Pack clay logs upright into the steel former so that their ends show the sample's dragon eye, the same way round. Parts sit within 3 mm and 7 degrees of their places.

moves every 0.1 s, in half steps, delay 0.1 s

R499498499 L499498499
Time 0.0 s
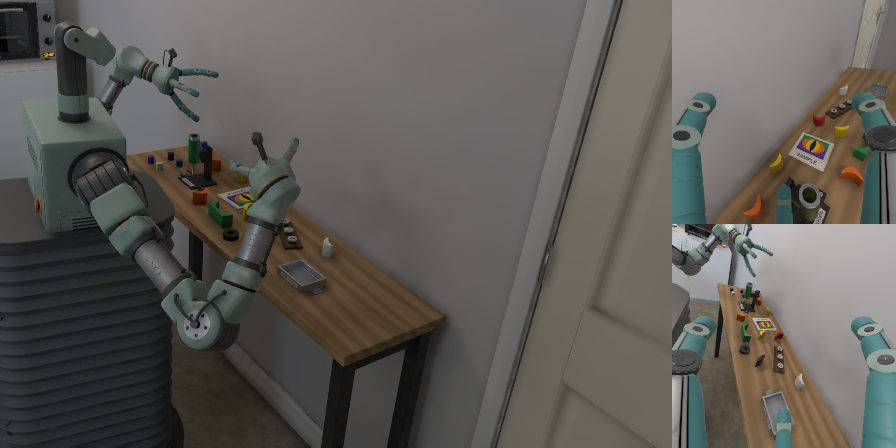C527 R488662614489525596599510508142t500418647i571541647m429541647e470704526 L423675770594527482492465407142t500582647i571459647m429459647e336716755

B500504501
B498513505
B496526511
B494539516
B493550519
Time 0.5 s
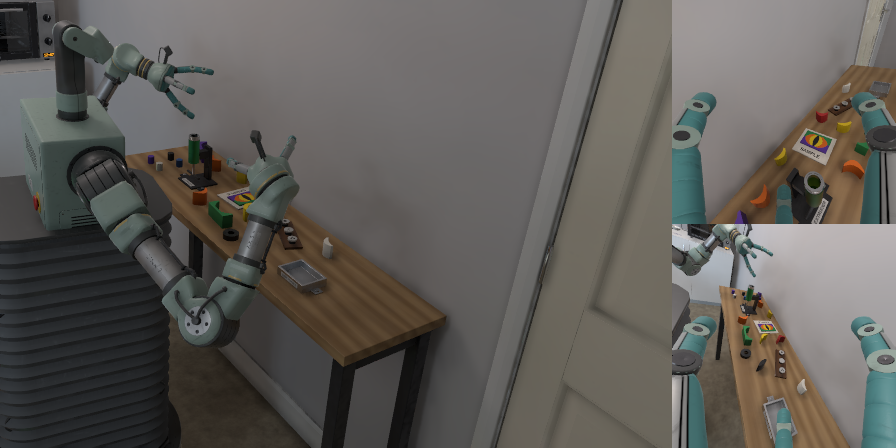C527 R485662621487525596599511511142t500418647i571541647m429541647e468704532 L417675776595528484494465406142t500582647i571459647m429459647e331716758

B492558522
L496498501 B491562524
B491564525
B491562525
B491558524
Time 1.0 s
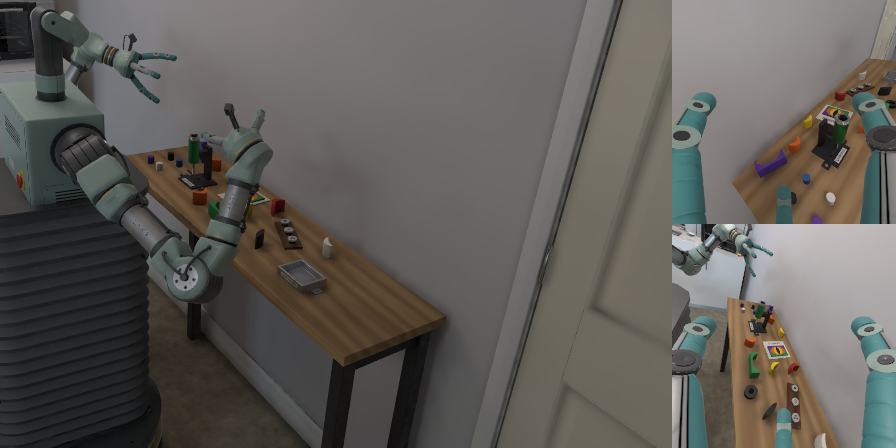C527 R462662661478525594597510520142t500418647i571541647m429541647e454704571 L379675808596527493503464407142t500582647i571459647m429459647e295716783

B492551521
B494542516
B496530512
B498517507
hold
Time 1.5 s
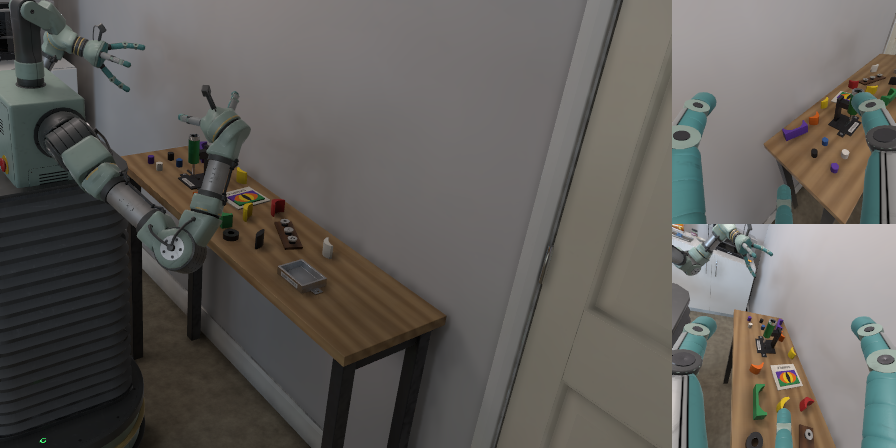C527 R447661682473526593596510525142t500418647i571541647m429541647e444705591 L356676825596527498508464407142t500582647i571459647m429459647e274716794

hold
hold
hold
hold
hold
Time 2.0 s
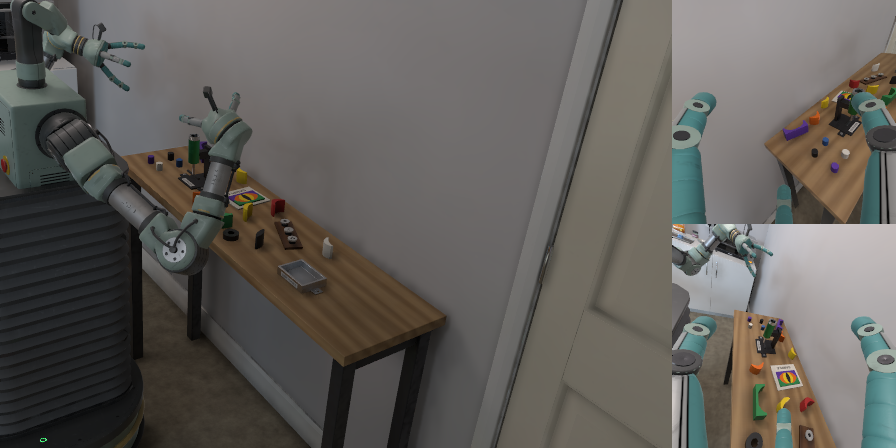C527 R448662681473525593596510525142t500418647i571541647m429541647e445704591 L357675824596528498508465407142t500582647i571459647m429459647e274716794

hold
hold
hold
R506512492499502496500t500507500i494496500m506496500
R515530486496506490500t500512500i490494500m510494500
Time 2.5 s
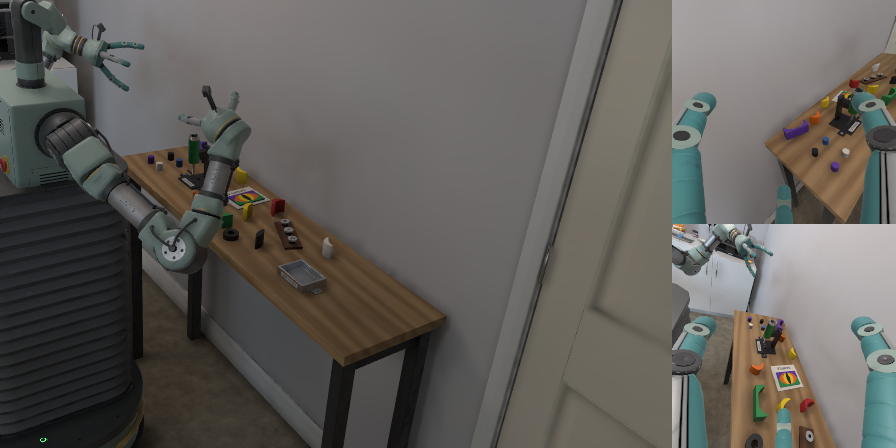C527 R448662681474526593596510525142t500420647i569540647m431540647e444705591 L357675824596528498508464407142t500582647i571459647m429459647e274716794

R526558475491510481500t500511500i490494500m510494500
R536580469487514474500t500509499i491495499m509495499
R545598463484516471500t500506500i491495500m509495500
R546604462483518470500t500505500i490495500m510495500
R549606462481518468500t500506500i490494500m510494500
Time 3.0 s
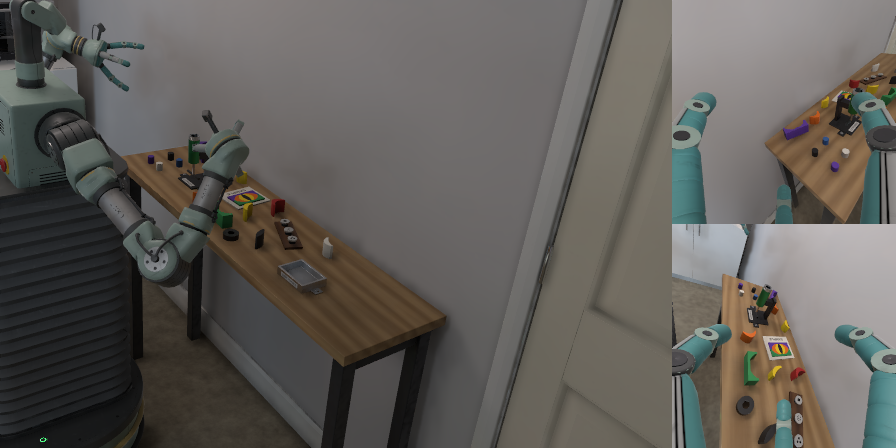C527 R457682674490538592599493514110t500435647i554531647m446531647e434710582 L357675824596527498508464407142t500582647i571459647m429459647e274716794

R548606463480518467500t500507500i490494500m510494500e447532470
R548606463478518468500t500508500i490494500m510494500e447534476
R546606462480518470500t500508500i490494500m510494500
R545604463481518471500t500508500i490494500m510494500
R542598466481516471500t500508500i490494500m510494500
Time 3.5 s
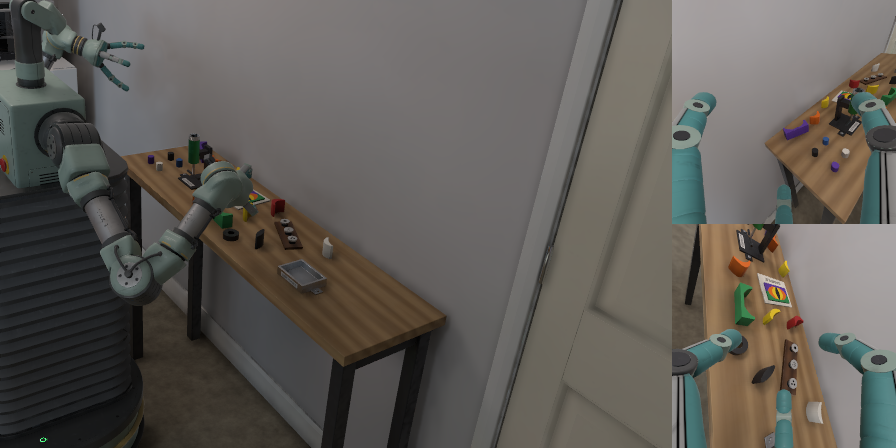C527 R468705666512551585596472504083t500445647i540523647m460523647e424717577 L357675824596528498508464407142t500582647i571459647m429459647e274716794

R533576474484514477500t500509500i489494500m511494500
R523552481488510484500t500511500i489494500m511494500
R512526489t500512500i489494500m511494500
Rt500512500i495497500m505497500
Rt500512500i495497500m505497500
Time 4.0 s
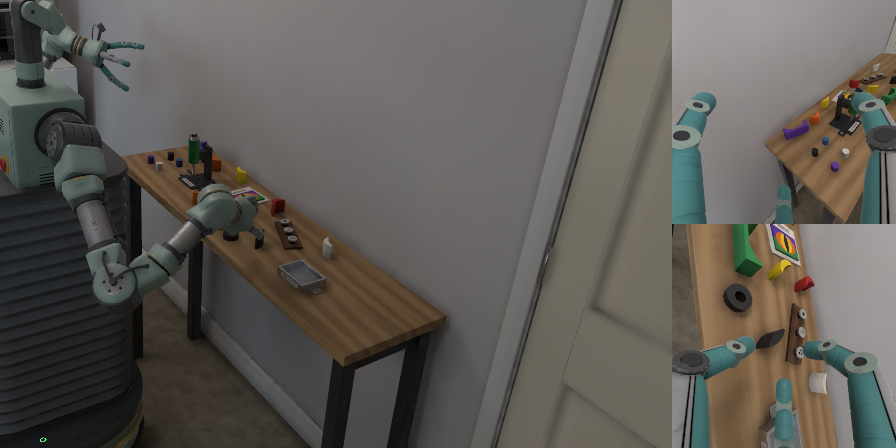C527 R475720661526556579591459499047t500462647i524514647m475514647e415722574 L357675824596528498508464407142t500582647i571459647m429459647e274716794

Rt500513500
Rt500508497i488493495m512493495
Rt500503500i499499500m501499500
Rt500502500
R499496499
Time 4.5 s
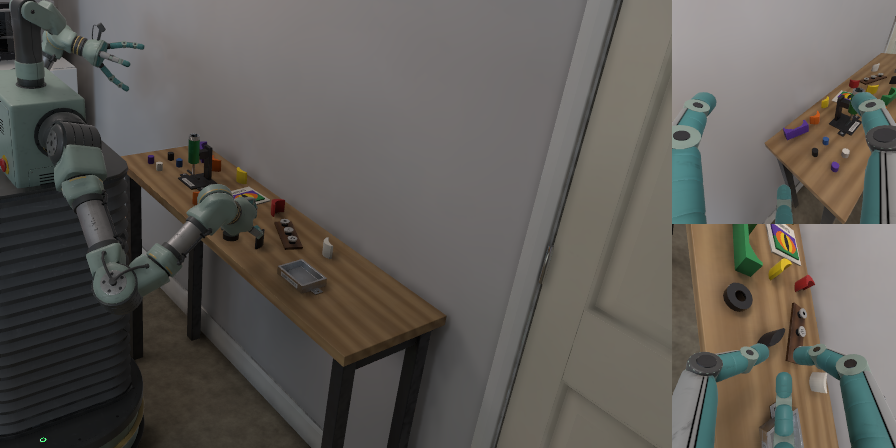C527 R475720661526556579591459499031t500473646i519511646m481511646e415722574 L357675824596528498508464407142t500582647i571459647m429459647e274716794

R499494499
Ri501501500m499501500
hold
hold
R505514514
R512530533e515518525
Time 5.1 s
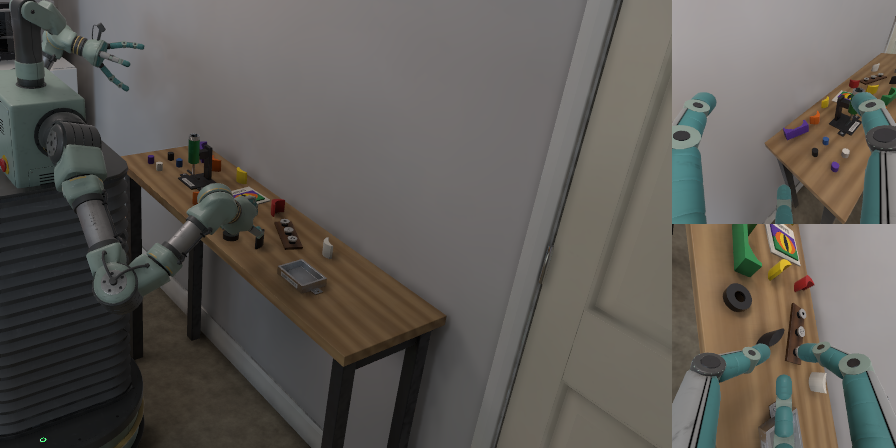C527 R475719661526556579591459499034t500475646i522513647m478513647e415721574 L357675824596528498508464407142t500582647i571459647m429459647e274716794

R518546551e521526537
R521552560
R519550559e523514533
R514542550e522504523
R509528533e517500515
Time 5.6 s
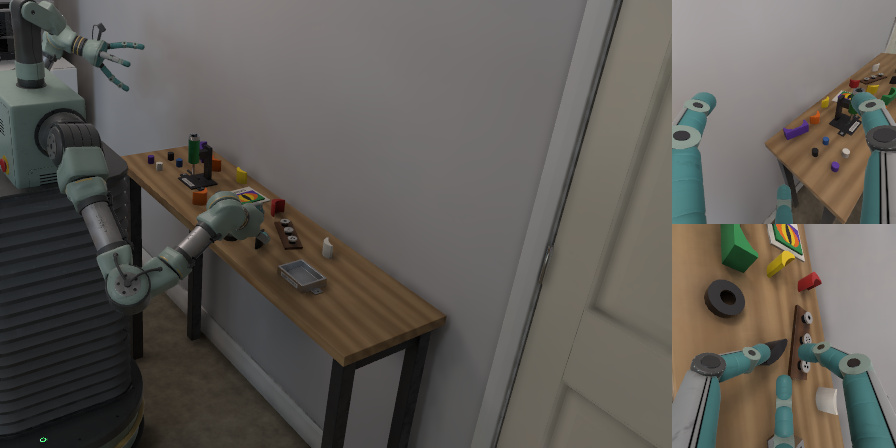C527 R479729673526556579591459499034t500475646i522513647m478513647e419726581 L357675824596528498508464407142t500582647i571459647m429459647e274716794

R505516517
R501506507
hold
hold
R499498499
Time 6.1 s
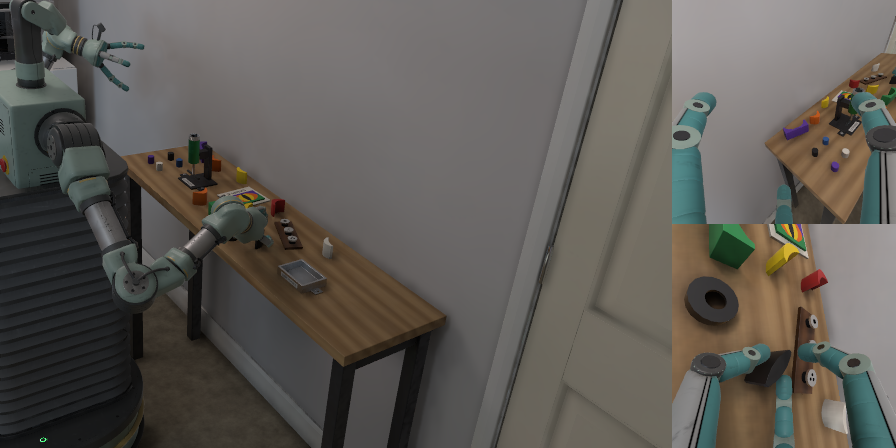C527 R481734678526556579591459499034t500475646i522513647m478513647e421726583 L357675824596528498508464407142t500582647i571459647m429459647e274716794

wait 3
Rt500509500m508495500
hold
Rt500508500
hold
Rt500503500m504498499
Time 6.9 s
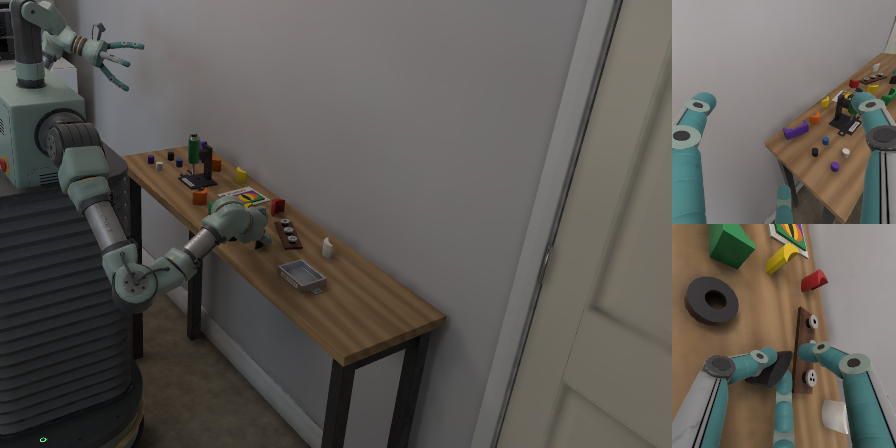C527 R481734678526556579591459499024t500483647i522513647m484509647e421726583 L357675824596528498508464407142t500582647i571459647m429459647e274716794

Rt500504500m506497498
Rt500505499m507495497
Rt500505498m508494497
Rt500506497m507492496
Rt500506496m507491496
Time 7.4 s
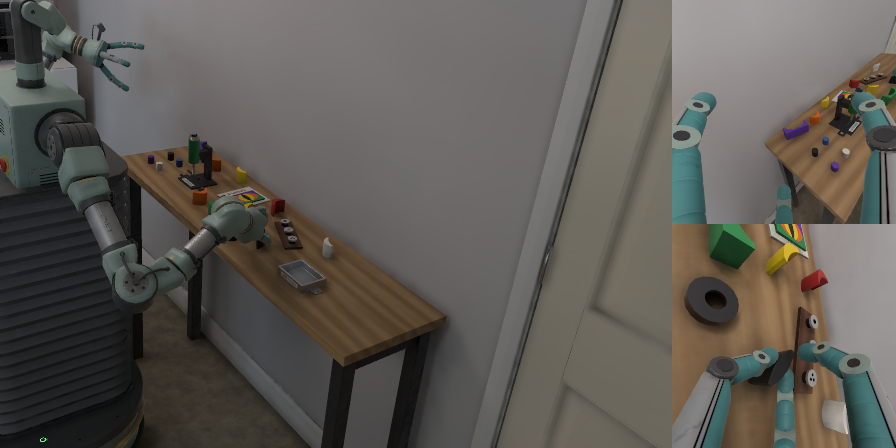C527 R481734678526556579591459499022t500484647i522513647m487510647e421726583 L357675824596528498508464407142t500582647i571459647m429459647e274716794

hold
hold
hold
R499482499
R500464497
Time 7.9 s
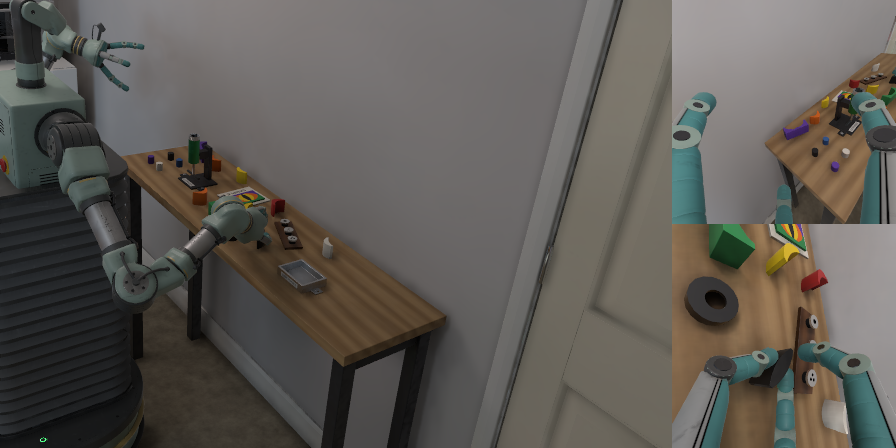C527 R481734678526556579591459499021t500484646i522513647m488509647e421726583 L357675824596528498508464407142t500582647i571459647m429459647e274716794

R504440493500502500500
R509426486500506500500
R521428470500514500500e522466491
R534444452500524503500e507476487
R552468432501534504500e493488484
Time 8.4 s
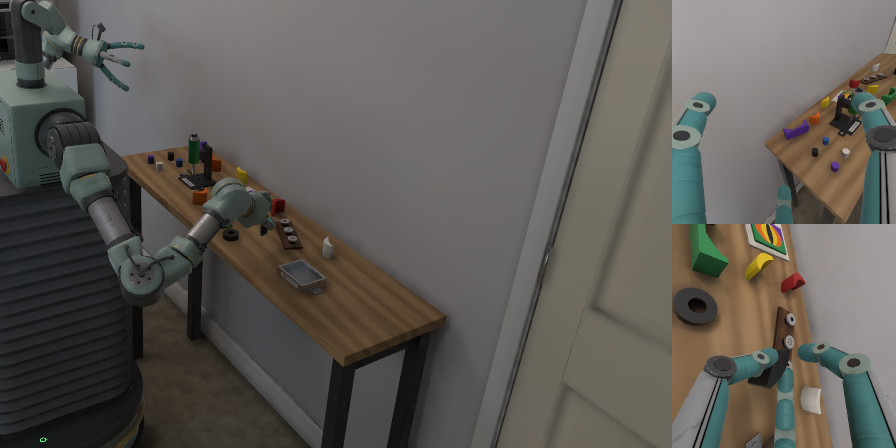C527 R484720674530556577591459494021t500484646i522513647m488509647e426720581 L357675824596528498508464407142t500582647i571459647m429459647e274716794

R562486420501540504500e486498485
R566496413501544504500
R568500412501544504500
R568502412503544503500
R566506416503544503500e490508498
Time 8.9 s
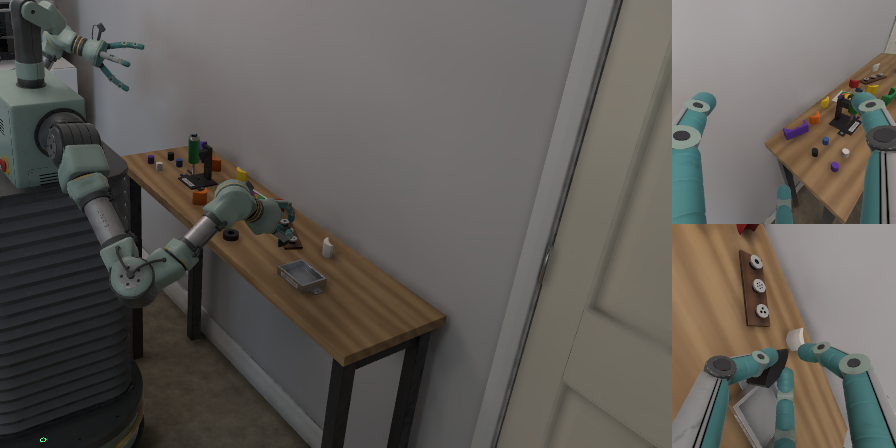C527 R501718653553557562585463461021t500484646i522513647m488509647e422718577 L357675824596528498508464407142t500582647i571459647m429459647e274716794

R557514427503538503500e491514505
R546522441501530501500
R529524461501520501500
R513524479500512500500
R503514492
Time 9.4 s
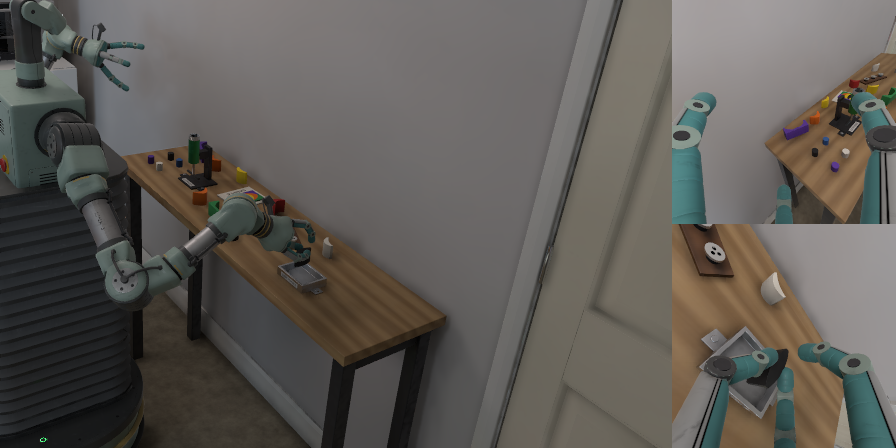C527 R511723640565557550575465443021t500484646i522513647m488509647e420722578 L357675824596528498508464407142t500582647i571459647m429459647e274716794

hold
hold
hold
R497512500496502498500
R499526499494504497500
R499534499494506497500
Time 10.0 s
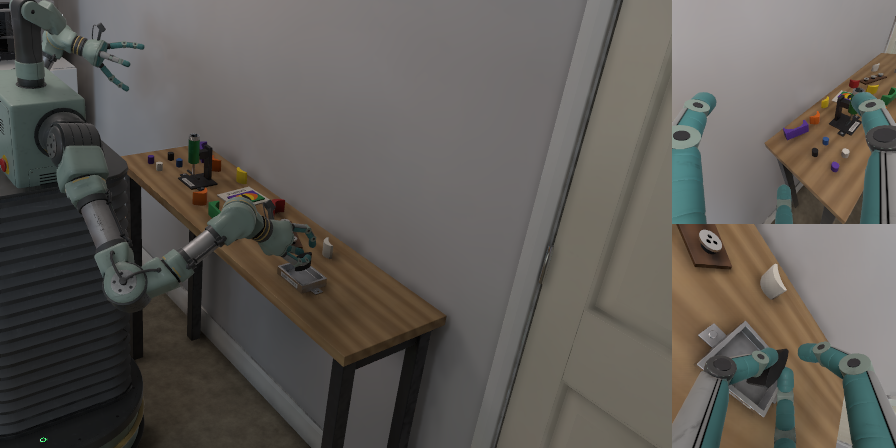C527 R511725640566557548573464443021t500484646i522513647m488509647e419722578 L357675824596528498508464407142t500582647i571459647m429459647e274716794

R499532499496504496500
R499522499
R499514499499502499500
hold
hold
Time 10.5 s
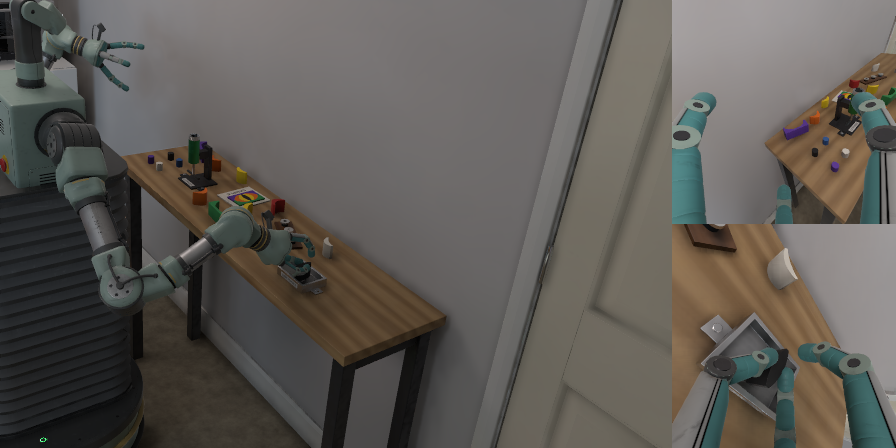C527 R511731640569557545571461442021t500484646i522513647m488509647e416726579 L357675824596528498508464407142t500582647i571459647m429459647e274716794

hold
Rt500500501m499499500
R499502499t500499500m500499500
Rt500499500i501501500m499500500
Rt500497499i503502500m498501500
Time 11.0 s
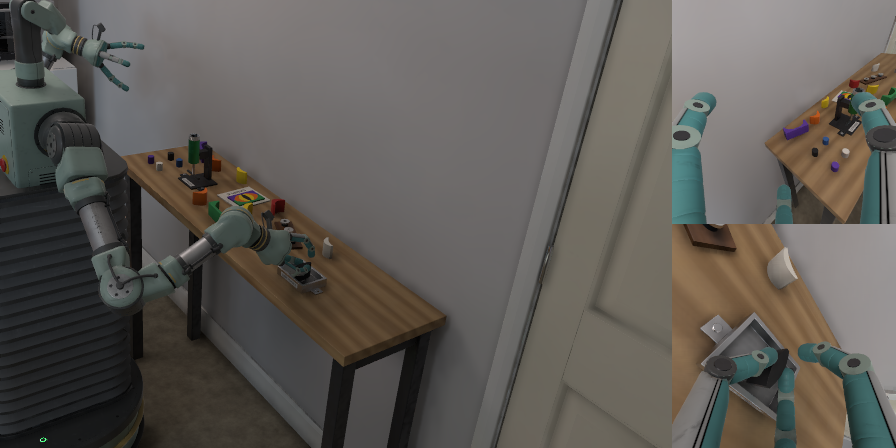C527 R511732640569557545571461441023t500483647i522513647m487510647e416726579 L357675824596528498508464407142t500582647i571459647m429459647e274716794

Rt500496500i504502500m496501500
R497496500t500490500i507504500m488505499
R497492500t500483500i513507500m483508499
R499486499t500479500i517510500m479510500e506500503
R500472497t500484500i512507500
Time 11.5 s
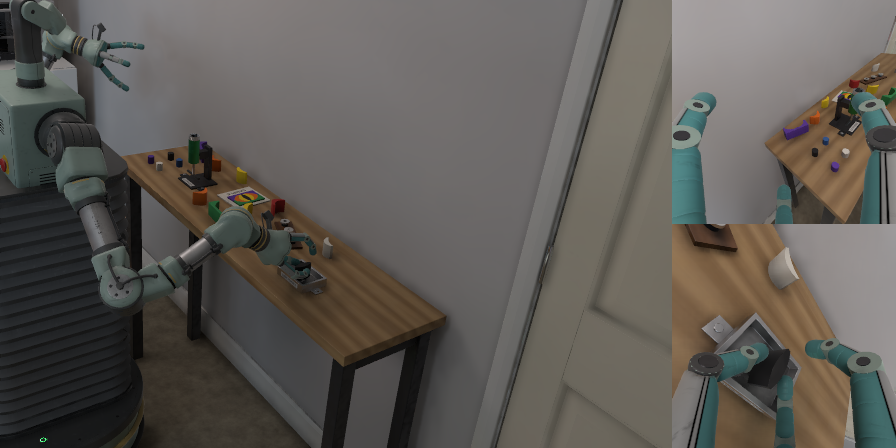C527 R511731640569557545571461441055t500466647i534520647m472517647e416726579 L357675824596528498508464407142t500582647i571459647m429459647e274716794

R500454500i505503500m491504500
R500424500i499499500
R499404499i497498500e540444484
R499408499
R499430499
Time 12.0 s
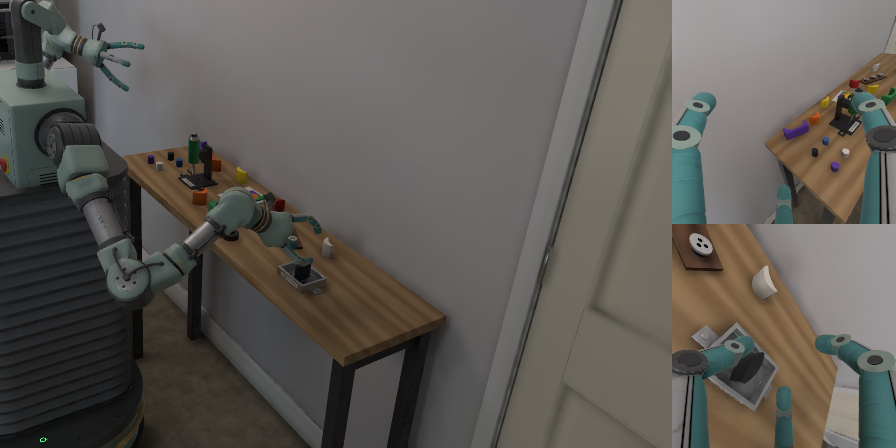C527 R511715640569557545571461441070t500457647i538522647m463521647e423717577 L357675824596528498508464407142t500582647i571459647m429459647e274716794

R499460499
hold
hold
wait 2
R499498501
R497498506503498500500
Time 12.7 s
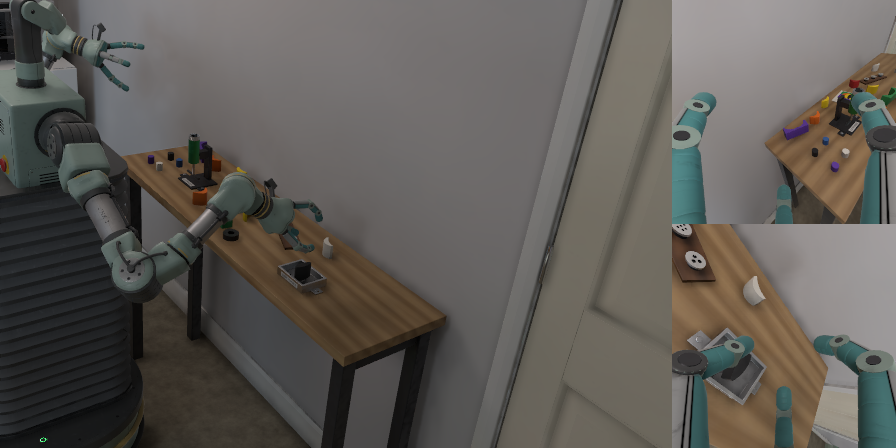C527 R511710640569557545571461441070t500457647i537521647m463521647e425714576 L357675824596528498508464407142t500582647i571459647m429459647e274716794

R495496515506496500500
R494494522508494503500e507498504
R492492532511494503500e508494503
R490490539514492503500e511492503
R486490549517490503500e511496506
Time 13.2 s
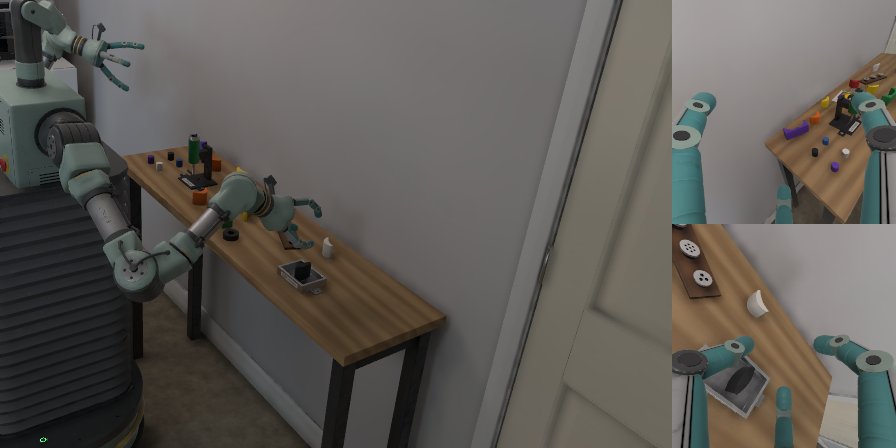C527 R510709646566555552574466442070t500457647i537521647m463521647e426713576 L357675824596528498508464407142t500582647i571459647m429459647e274716794

R483490555520490506500e513494507
R480486563522488509500e514494509
R477484569527488511500e517492509
R472482573529486514500e517492509
R467480575532486517500e518490510
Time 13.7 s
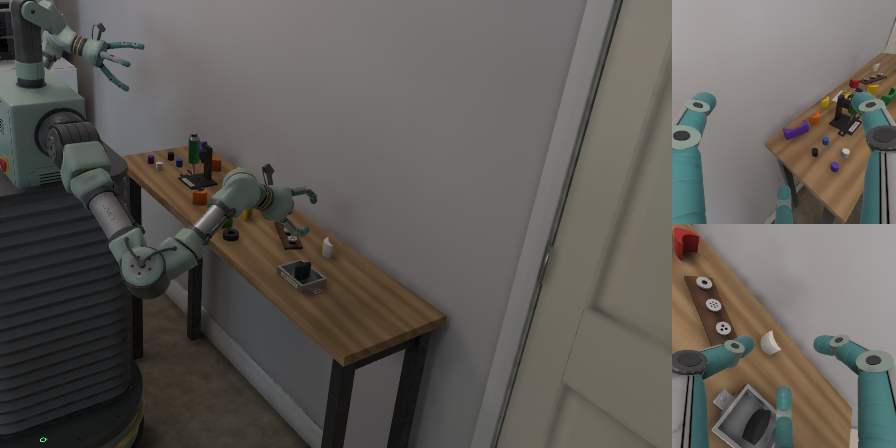C527 R505707662556549567581483444070t500457647i537521647m463521647e429712578 L357676824596528498508464407142t500582647i571459647m429459647e274716794

R464476578535484519500e518488510
R459474579537484525500e519490512
R457472579540484528500e519488512
R452468578541486532500e521486511
R450466575541486538500e521484511
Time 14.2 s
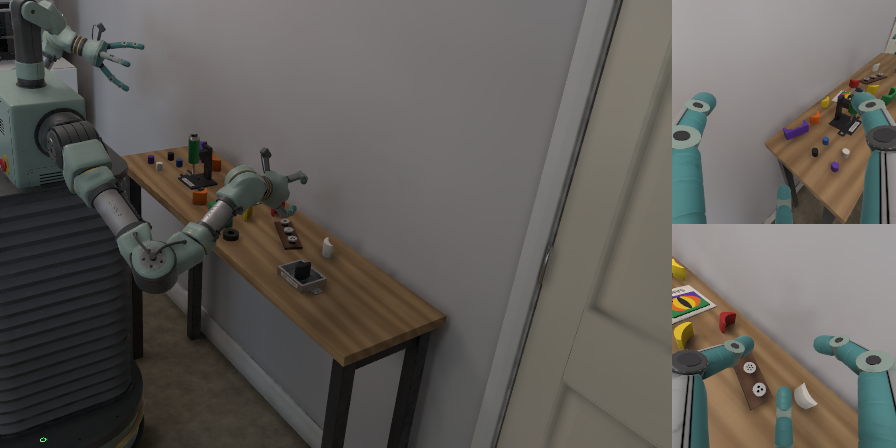C527 R497701680540537584587512453070t500457647i537521647m463521647e433709580 L357675824596528498508464407142t500582647i571459647m429459647e274716794

R451462571543486542500e522484512
R454460565542488548500e522484515
R457460560544490552500e519482512
R462460553543492558500e519482512
R469460546543496564500e520478509
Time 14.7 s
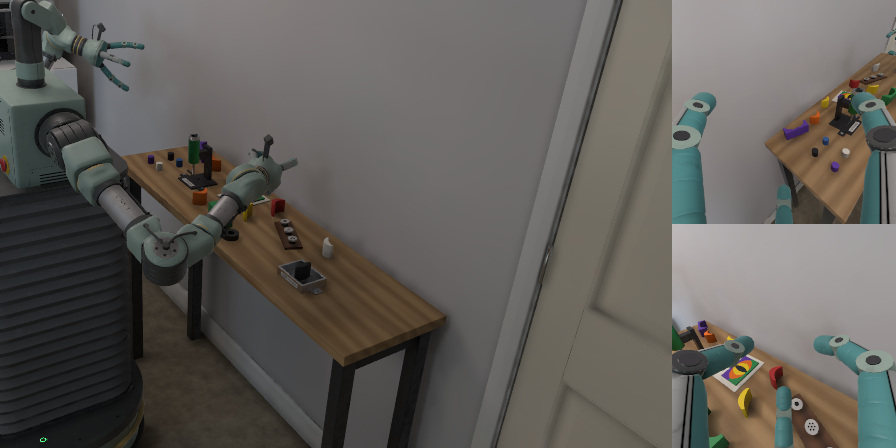C527 R485691697521514597575562475070t500457647i537521647m463521647e438704582 L357675824596528498508464407142t500582647i571459647m429459647e274716794

R478464538540498569500e520478509
R489468529540502575500e517476506
R502472523539506579500e515478508
R515480516537510580500e515478508
R527488508536514582500e514478506
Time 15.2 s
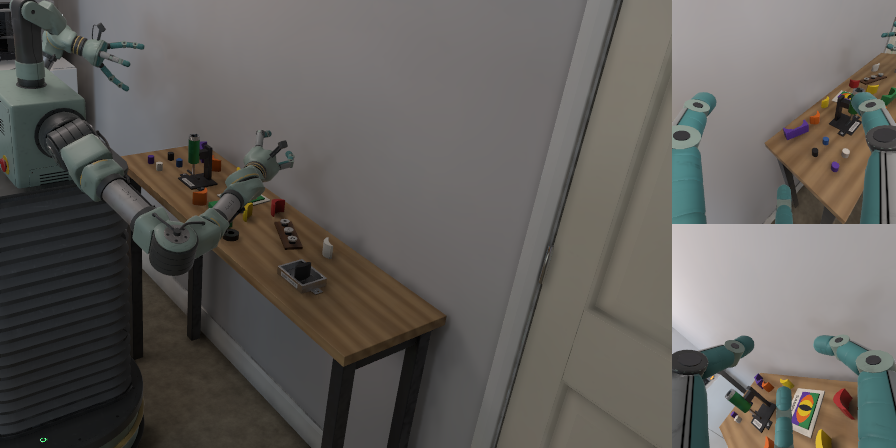C527 R484684705521494598524597501070t500457647i537521647m463521647e442698584 L357675824596528498508464407142t500582647i571459647m429459647e274716794

R540498498536518582500e513478505
R550502492534522580500e511478503
R557510485532526577500
R561514481529530572500
R562518478526532566500
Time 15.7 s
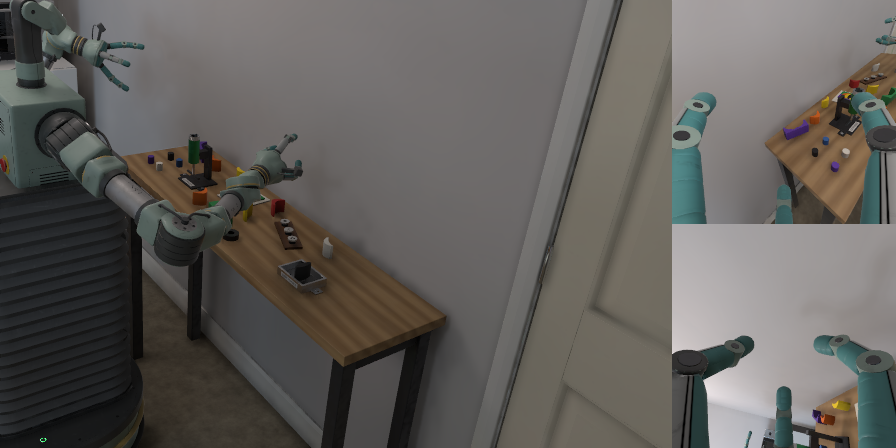C527 R496685703544488589465589529070t500457647i537521647m463521647e445693585 L357675824596528498508464407142t500582647i571459647m429459647e274716794

R559518478524534560500
R554520479521534554500
R547522483514534550500
R540526487508532547500
R531528490504530545500
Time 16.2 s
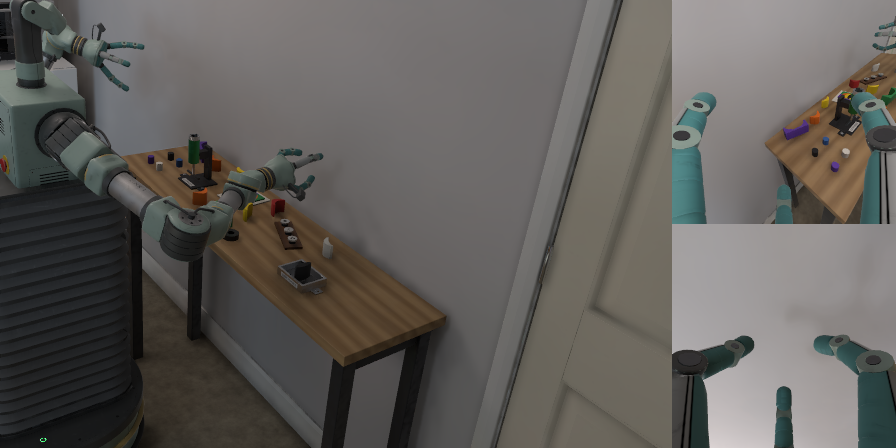C527 R510691698569501572443562554070t500457647i537521647m463521647e448692588 L357675824596528498508464407142t500582647i571459647m429459647e274716794

R520532492500526544500
R509534497496522542500
R497538500492518541500
R487542504486514541500
R477544505483510541500
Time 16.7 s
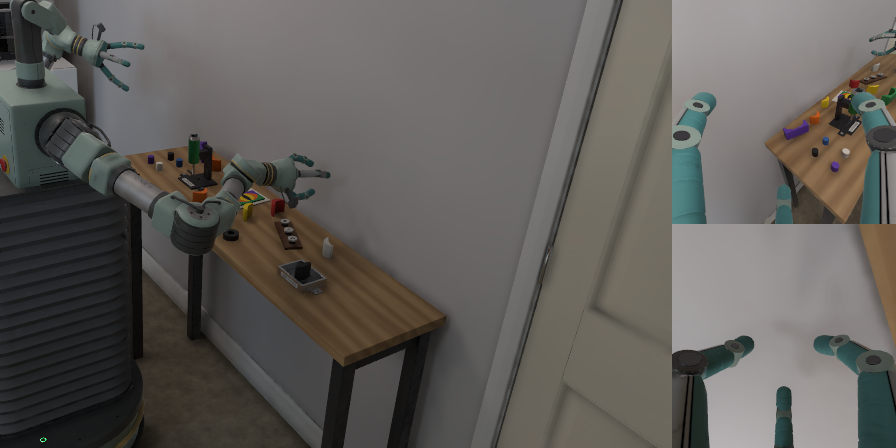C527 R513700697576525560436545562070t500457647i537521647m463521647e451691593 L357675824596528498508464407142t500582647i571459647m429459647e274716794

R467544506480508540500
R459542503478504540500
R450538503475500537500
R446536501473494536500
R441532501472490535500
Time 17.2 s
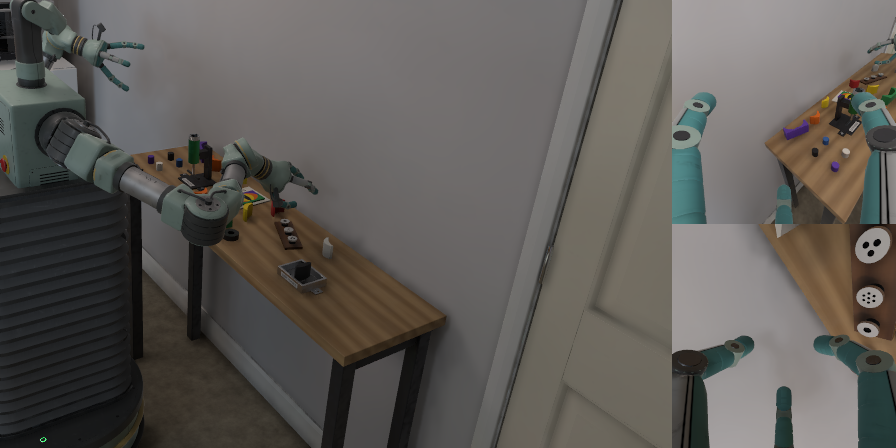C527 R502712699563560549425533557070t500457647i537521647m463521647e456688601 L357675824596528498508464407142t500582647i571459647m429459647e274716794

R436526499472488532500
R434520497471486530500
R431516494471484527500
R432510492471480525500
R434506488472478523500e511490526
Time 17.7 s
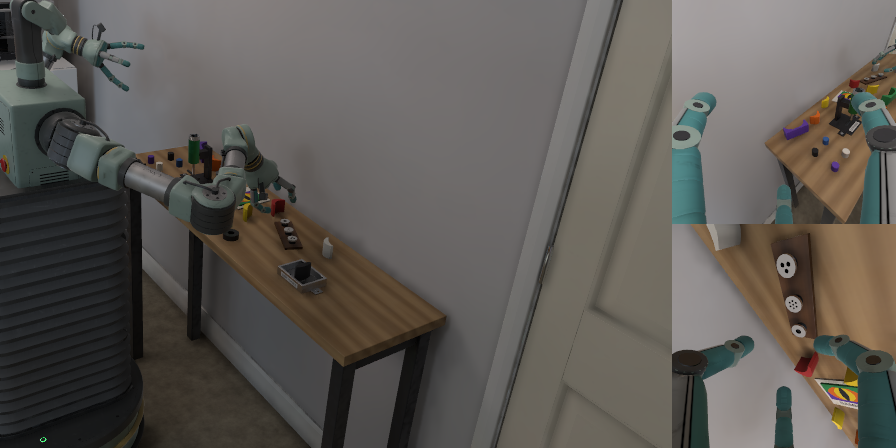C527 R488718698543581539413526543070t500457647i537521647m463521647e458684605 L357675824596528498508464407142t500582647i571459647m429459647e274716794

R438502487472478523500
R440500485472478520500
R444496484475476518500
R445492483477476516500e508488520
R450490481478476515500
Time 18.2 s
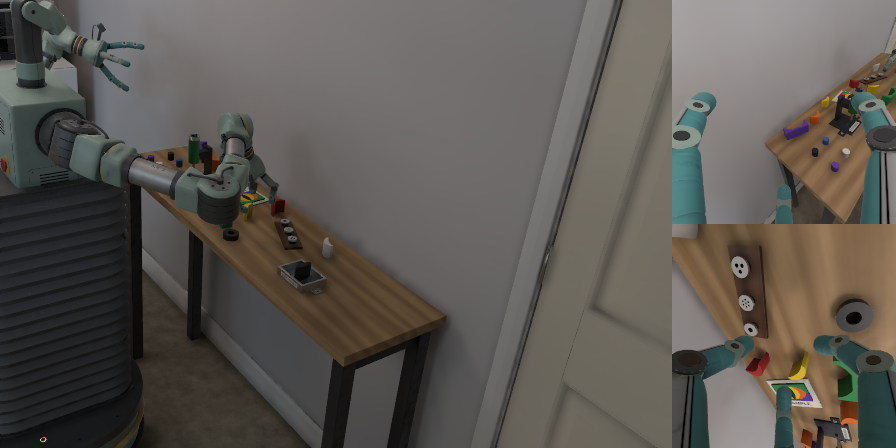C527 R472719694521594525403517519070t500457647i537521647m463521647e461680611 L357675824596528498508464407142t500582647i571459647m429459647e274716794

R454488483480478514500
R461488482483478511500
R465486483484478509500e505492517
R468488483484480509500
R471488486486482508500
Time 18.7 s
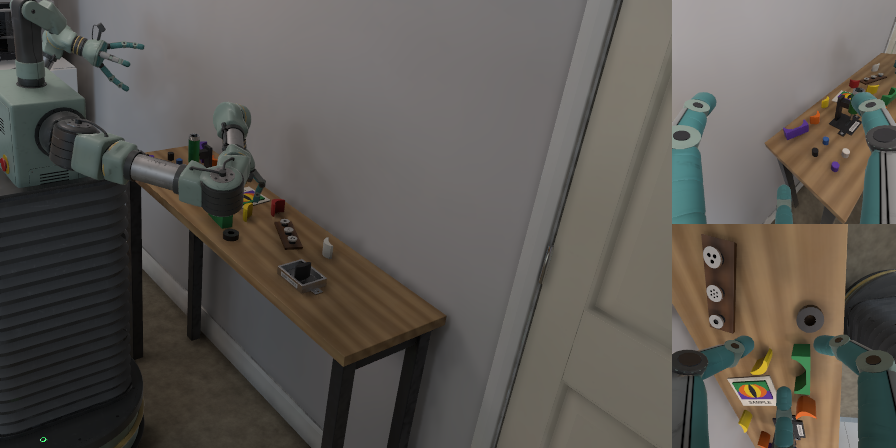C527 R463717691510598515401510501070t500457647i537521647m463521647e462677614 L357675824596528498508464407142t500582647i571459647m429459647e274716794

R476488487487484507500
R478488488490484507500
R481488488491486505500e503498509
R485490490493488504500
R489492491496492504500
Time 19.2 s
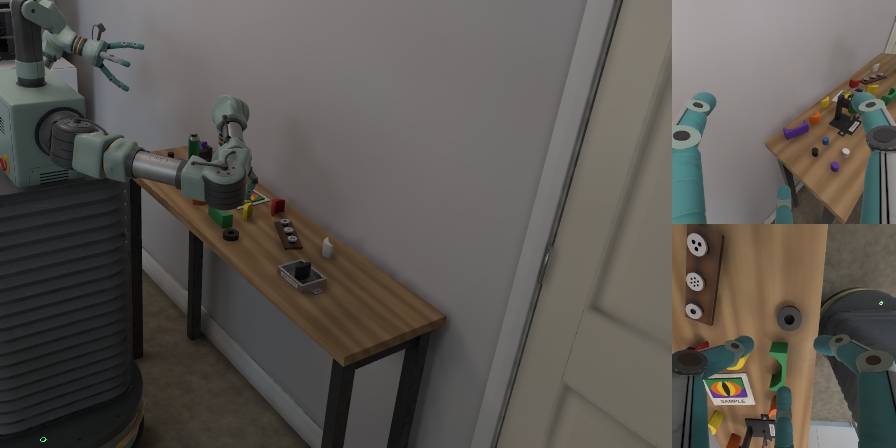C527 R458714688503600507401504487070t500457647i537521647m463521647e463674616 L357675824596528498508464407142t500582647i571459647m429459647e274716794

R492496494497494503500
R495496494
hold
hold
hold
hold
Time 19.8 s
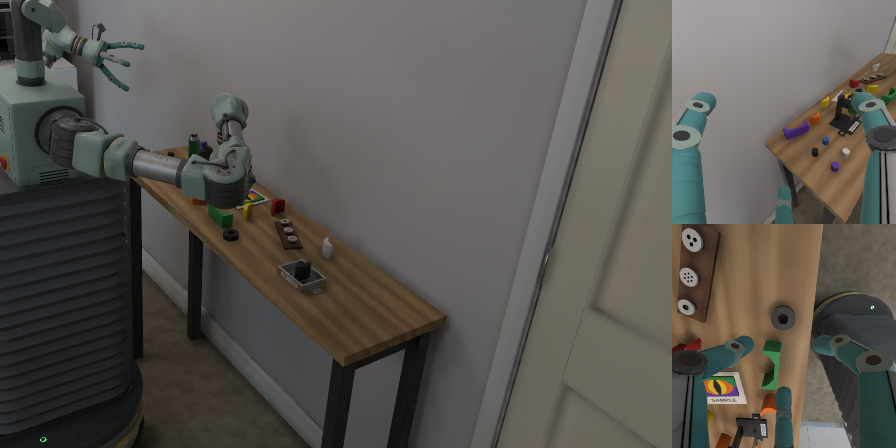C527 R456714687502600505401503484070t500457647i537521647m463521647e463674617 L357675824596528498508464407142t500582647i571459647m429459647e274715793

R498498513500502500500
R498500532500506500500
R495502565500510500500
R494504590500516500500
R494506613500518500500
R493508621500520500500
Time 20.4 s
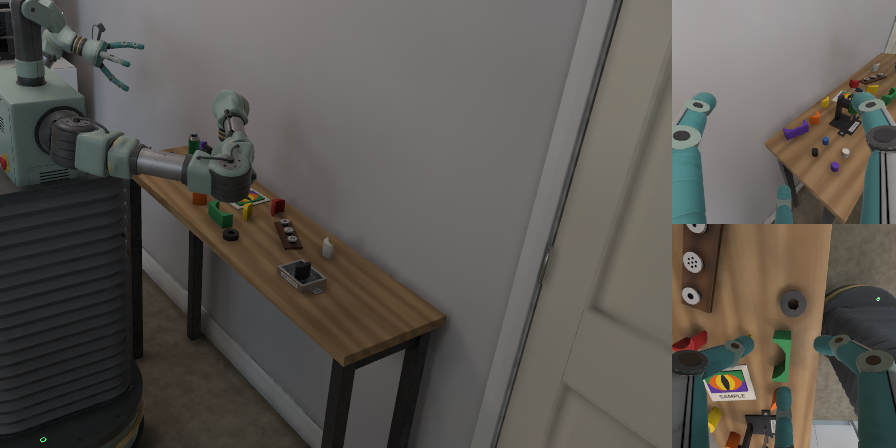C527 R456715700502600504400502491070t500457647i537521647m463521647e465673633 L357675824596528498508464407142t500582647i571459647m429459647e274715793

R493506624501522499500
R492506623501522499500e485506630
R492506623501522499500
R493508624501522499500
R493506624501522499500
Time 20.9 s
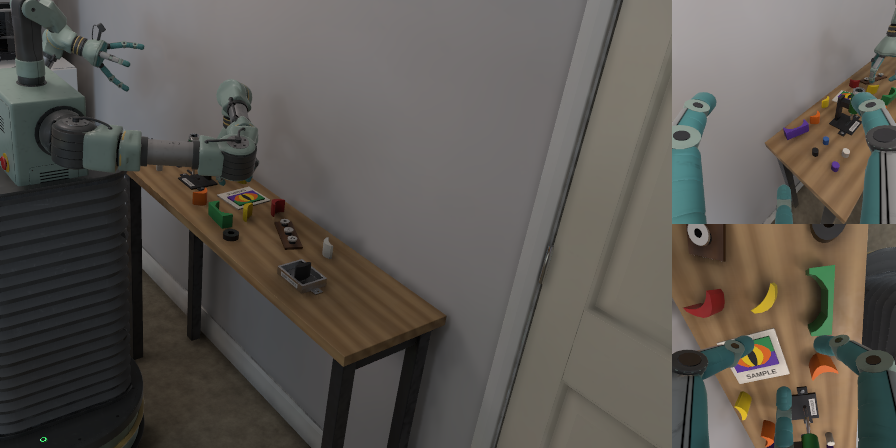C527 R455717727502600504400502507070t500457647i537521647m463521647e463673657 L357676824596528498508464407142t500582647i571459647m429459647e274716793

R493506624501522499500
R493506624501522499500
R493506621501520499500
R495506617503520497500
R494504607504518499500
